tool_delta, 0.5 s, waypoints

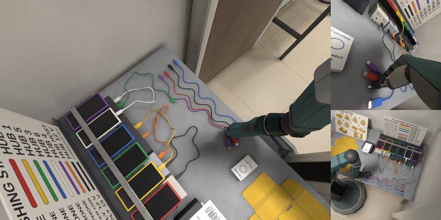R 230 696 131, 0 99 17, -100 0 -4, 0, tips 15 42 124, 17 53 126, 6 44 68. Base. Camera 719, -5 95 31, 100 5 0

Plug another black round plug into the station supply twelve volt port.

R505505507499500498501t501507498i501493498m500500500
